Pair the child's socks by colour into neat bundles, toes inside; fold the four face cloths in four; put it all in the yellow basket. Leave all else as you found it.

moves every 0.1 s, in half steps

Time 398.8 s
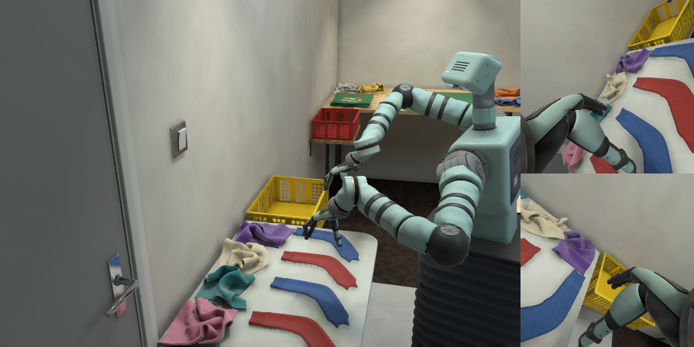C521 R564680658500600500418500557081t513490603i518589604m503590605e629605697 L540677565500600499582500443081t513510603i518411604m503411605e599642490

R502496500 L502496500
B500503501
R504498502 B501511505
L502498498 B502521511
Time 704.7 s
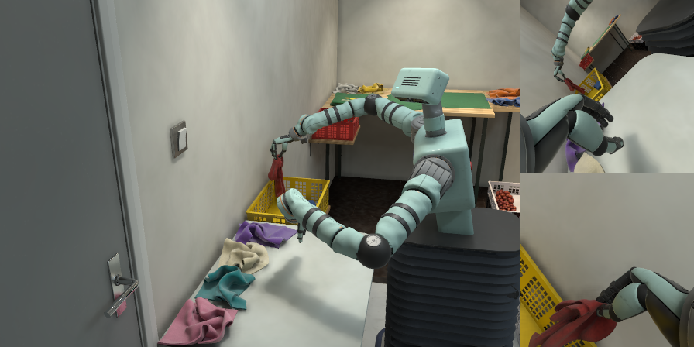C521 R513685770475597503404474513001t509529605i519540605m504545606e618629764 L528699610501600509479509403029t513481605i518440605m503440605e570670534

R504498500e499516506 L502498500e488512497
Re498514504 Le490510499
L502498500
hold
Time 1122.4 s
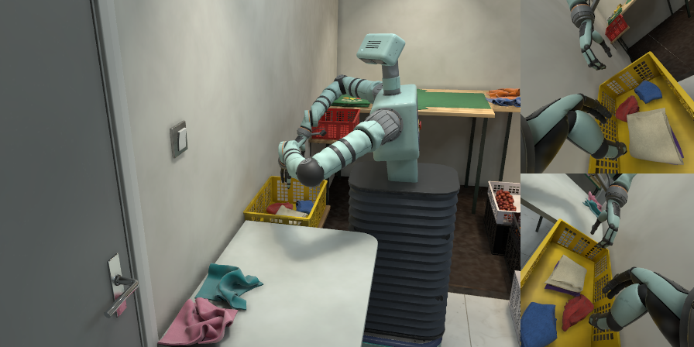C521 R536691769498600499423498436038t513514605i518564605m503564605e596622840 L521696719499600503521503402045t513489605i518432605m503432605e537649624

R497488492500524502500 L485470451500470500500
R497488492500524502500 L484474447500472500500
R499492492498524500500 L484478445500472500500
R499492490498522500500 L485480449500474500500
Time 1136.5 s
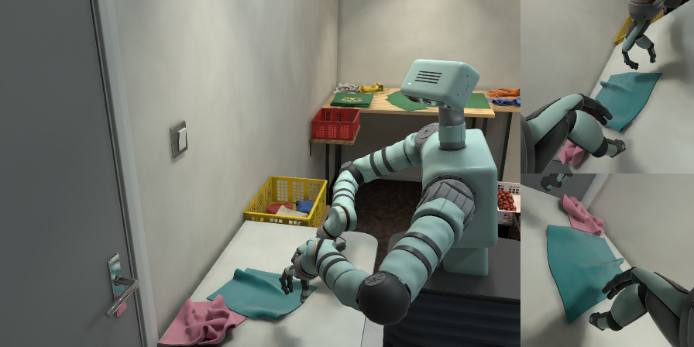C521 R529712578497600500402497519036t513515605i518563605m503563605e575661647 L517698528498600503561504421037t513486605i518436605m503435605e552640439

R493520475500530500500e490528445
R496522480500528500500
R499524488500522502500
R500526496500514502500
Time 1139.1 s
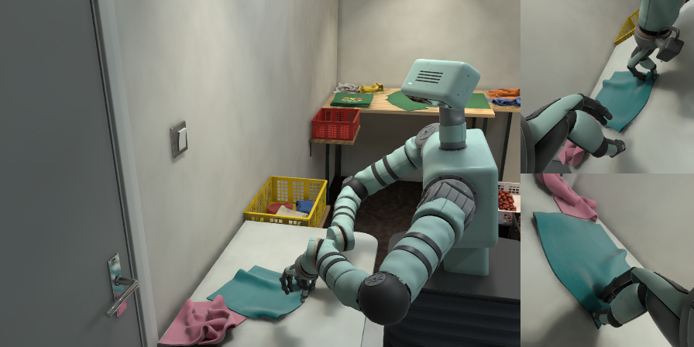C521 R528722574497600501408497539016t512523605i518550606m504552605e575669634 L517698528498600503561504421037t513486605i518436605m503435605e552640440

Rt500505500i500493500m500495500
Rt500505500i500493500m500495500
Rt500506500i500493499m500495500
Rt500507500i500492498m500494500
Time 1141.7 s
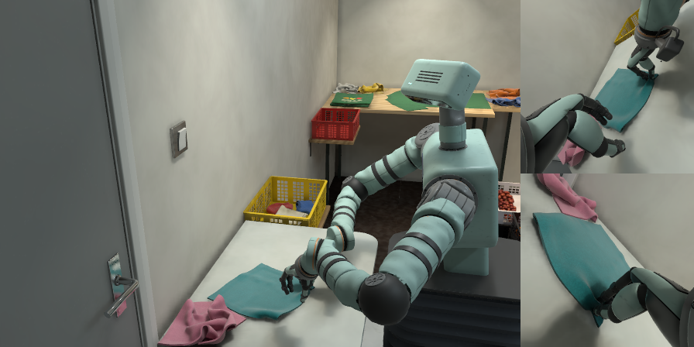C521 R528721574497600501408497539002t513527605i518540605m503542604e575669634 L517698528498600503561504421037t513486605i518436605m503435605e552640440

R503486508
R503480508
R503476508
R501476506e493488507
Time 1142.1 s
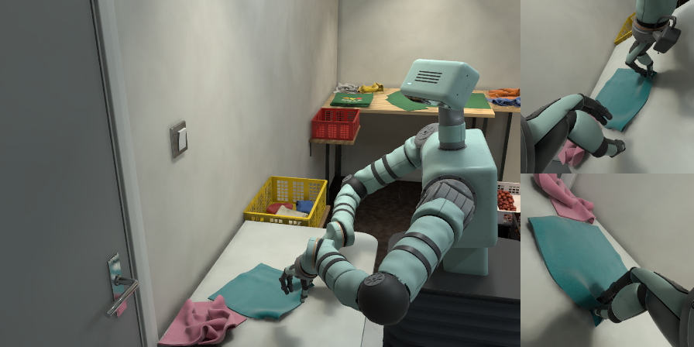C521 R528718575497600501408497539002t513527605i518540605m503542604e575668636 L517698529498600503561504421037t513486605i518436605m503435605e552640439

R503482506
R502486504
hold
R502494502
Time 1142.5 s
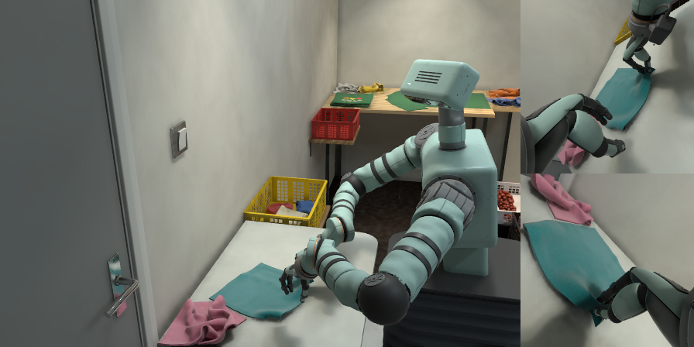C521 R528715576497600501408497539002t513527605i518540605m503542604e575667637 L517698528498600503561504421037t513486605i518436605m503435605e552640439

R502496502
hold
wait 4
R502498504
hold
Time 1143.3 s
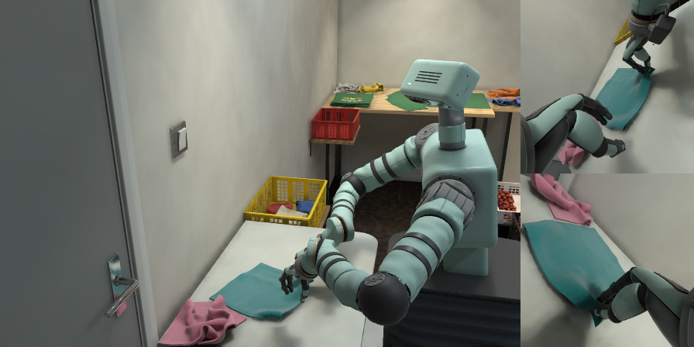C521 R528715576497600501408497539002t513527605i518540605m503542604e575667637 L517698528498600503561504421037t513486605i518436605m503435605e552640439

hold
hold
R505496510500498500500 L505498506500498500500
R508496519500496500500 L505498512
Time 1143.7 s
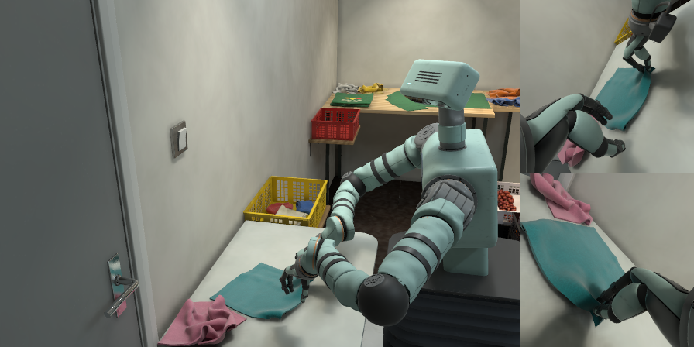C521 R528715578497600501408497538002t513527605i518540605m503542604e575667638 L518699529498600503562504422037t513486605i518436605m503435605e552640440

R509498529500494500500 L506500517500496500500
R510500535500494500500 L508500519500494500500
R512500541500494500500 L508502521500494500500
R513498545500492500500e515480547 L508502523498494500500
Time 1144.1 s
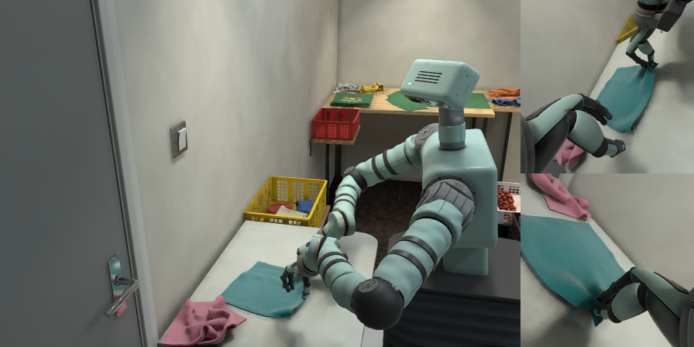C521 R530716586497600501406497533002t513527605i518541605m503542604e578665646 L519700533498600503565504424037t513486605i518436605m503435605e551644442

R513498545500492500500e515476547 L510502523498494500500
R511500547500492500500e519478544 L511502525500494500500
R511500547500492500500 L511502525500492500500
R513498545500492500500 L508502523500492500500
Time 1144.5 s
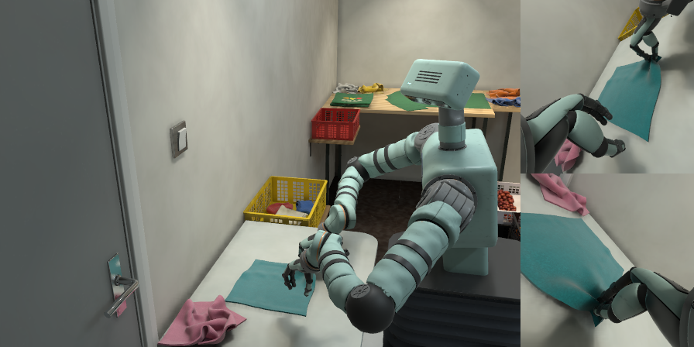C521 R532716596497600501404496527002t513527605i518541605m503542604e583660657 L520701539498600502570503428037t513486605i518436605m503435605e548650447

R513498547500492500500 L508502523500494500500
R513500547500492500500 L510502523500494502500e488518523
R510500541500492500500 L508502521500494502500
R510498537500494500500 L508500519500494500500
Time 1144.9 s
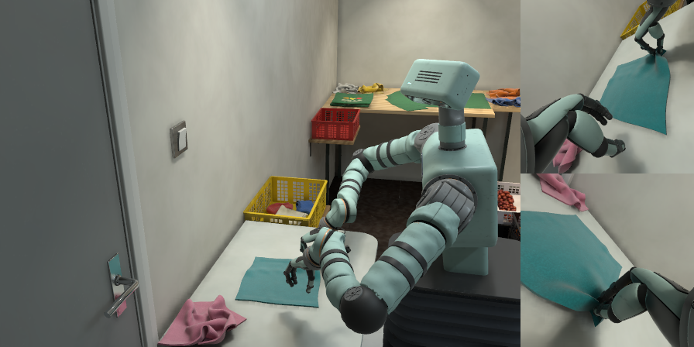C521 R535716606496600501402496521002t513527605i518541605m503542604e589656666 L522702543497600502573504432037t513486605i518436605m503435605e546655452

R509498529500496500500 L508500515
R506498521500496500500 L505500512500496500500
R505498512
hold
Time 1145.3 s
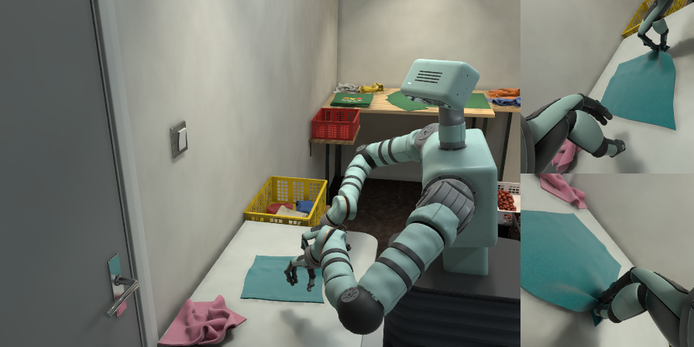C521 R536717610496600501402496519002t513527605i518541605m503542604e593653670 L522702545498600502574503433037t513486605i518436605m503435605e545657454

L502496500
hold
hold
R502498498 L507502507500496500500t500499500
L514506517500492500500t500494499i500503500m500502500
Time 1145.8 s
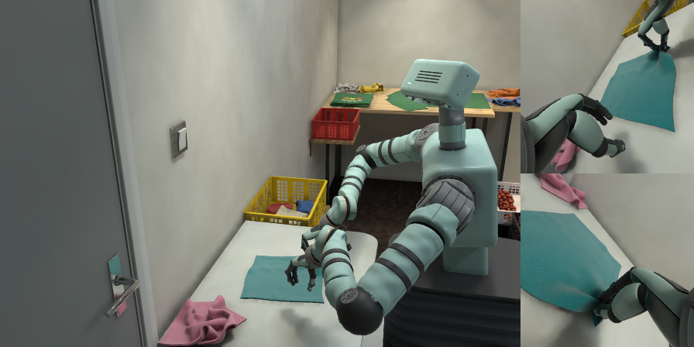C521 R536717609497600501402496519002t513527605i518541605m503542604e592654669 L523703547498600502576503435037t513485605i518436605m503435605e545658455

R504498498500498500500 L518512522500486500500t500499500i500501500m500501500
R506498495e494494499 L521516526500482500500
R506498495500498500500 L521522528500480500500
R503498494500498500500 L521526528500478502500
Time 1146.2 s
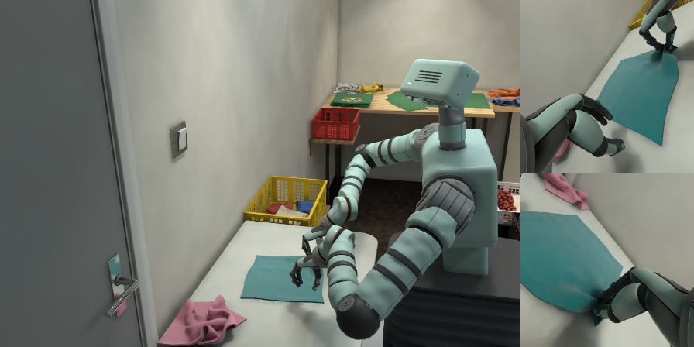C521 R536717608497600501402497518002t513527605i518541605m503542604e592653669 L527708552497600502584503446035t513484605i518437605m503437605e546667463

R504498496500498500500 L521528526500478502500
R504498498500498500500 L519528524500478500500
R504498498500498500500 L516530520500478500500
R502498498500498500500 L516532518498478500500
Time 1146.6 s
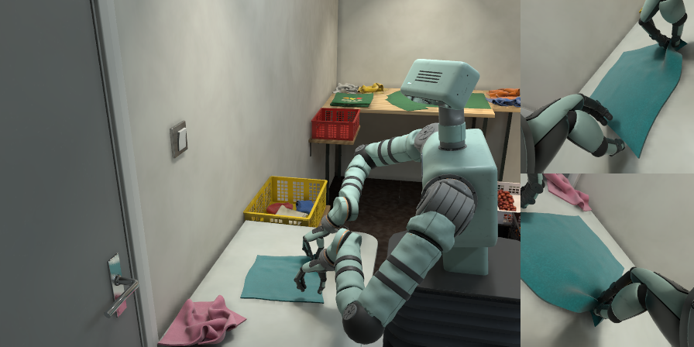C521 R537717608497600501401497516001t513527605i518541605m503542604e592653669 L531715558497600502592503462035t513484605i518437605m503437605e551678472

L512530515500480500500
L509530509500484502500e514520523
L507524505500488502500
L504518504500492500500
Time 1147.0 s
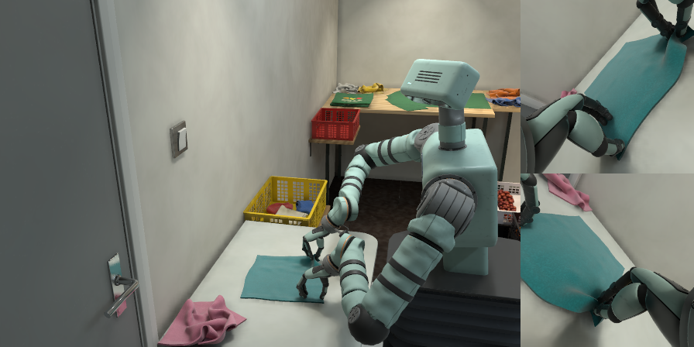C521 R537717608497600501401497516001t513527605i518541605m503542604e592653669 L532721560496600501596504473035t512484605i518437605m503437605e555684478

L502508502500496500500
hold
L502504498
Lt502501500
hold
Lt503501500i499500501m500501500
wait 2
R502496498
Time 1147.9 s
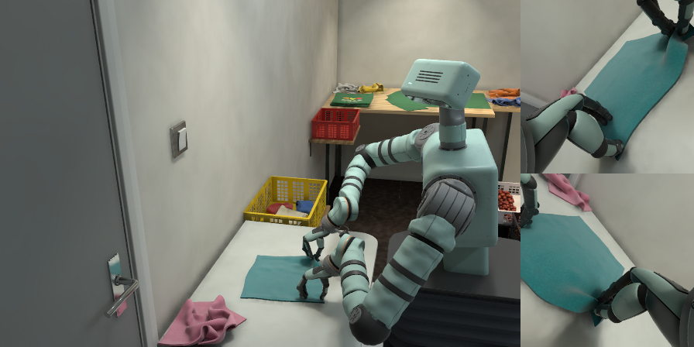C521 R537717608497600501401497516001t513527605i518541605m503542604e592653669 L532722560496600501596504474035t512484604i517437606m503437605e556685479

Lt503501501
R500496498
hold
Li501499499m501500500
hold
Lt501495500i500506500m500505500
Li500504500
L502504500i500505500
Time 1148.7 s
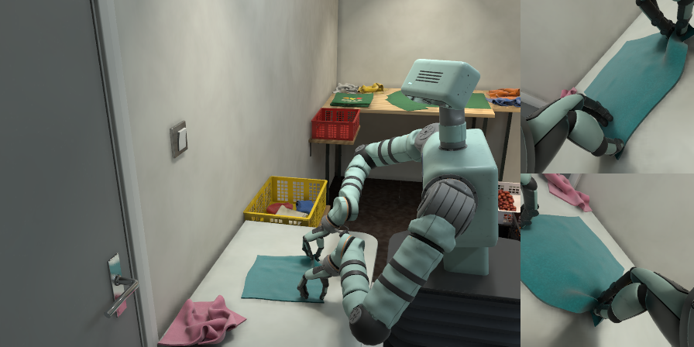C521 R537717607497600501401497516001t513527605i518541605m503542604e591653669 L532722560497600501596504474030t512483605i518440605m504440605e556685479

Lt501495500i500506500m500505500
Lt501495500i500505500
Lt501495500i500505500m500505500
Lt501494500i500506500m500505500
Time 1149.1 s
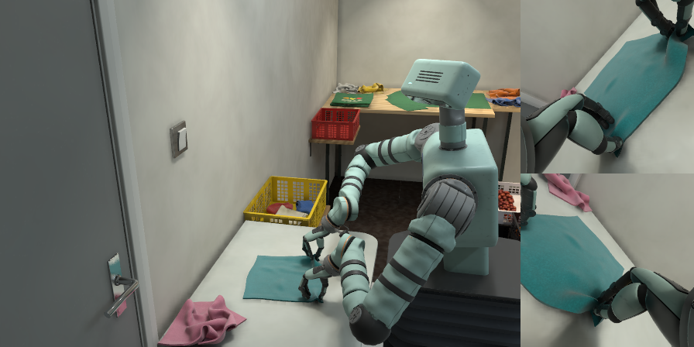C521 R537717607497600501401497516001t513527605i518541605m503542604e591653669 L533722560497600501596504474022t512479605i518446605m504445605e556685479

Lm500505500
Lt500494500i500506500m500505500
Lt500494500i500506500m500505500
Lt500494499i500506499m500505500
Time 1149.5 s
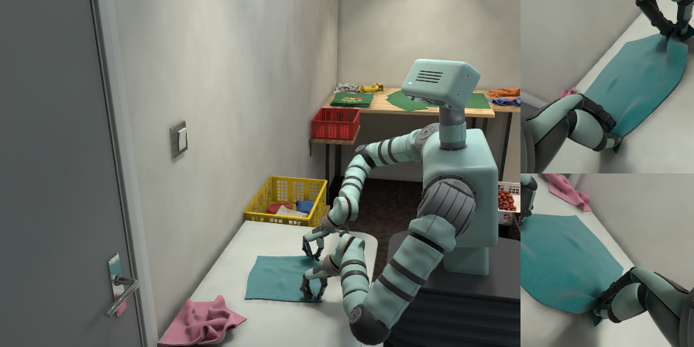C521 R537717607497600501401497516001t513527605i518541605m503542604e591653669 L532721560496600501596504474010t512474605i518452606m504451605e556685479

Lt500493499i500507499m500505500
Li500506499m500505500
Lt500499500i500506499m500506500
Li500506498m500501499
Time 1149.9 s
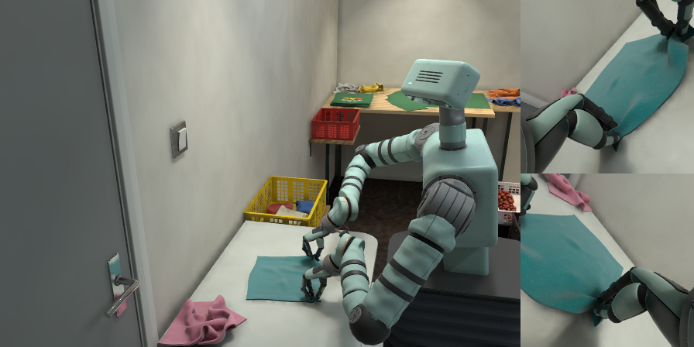C521 R537717607497600501401497516001t513527605i518541605m503542604e591653669 L532721560496600501596504474004t513472605i518457606m503455606e556685479

Lt500493499i499504499m500503499
Lt501485496i499508497m500504498
Lt502478492i498512495m500507497
Lt502476490i498515493m501508496
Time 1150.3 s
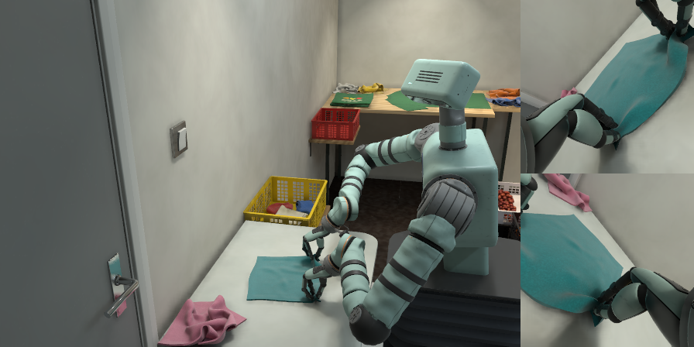C521 R537717607497600501401497516001t513527605i518541605m503542604e591653669 L532721560496600501596504474001t513471605i518458605m503457605e556685479

hold
hold
hold
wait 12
R500496500 L498500498
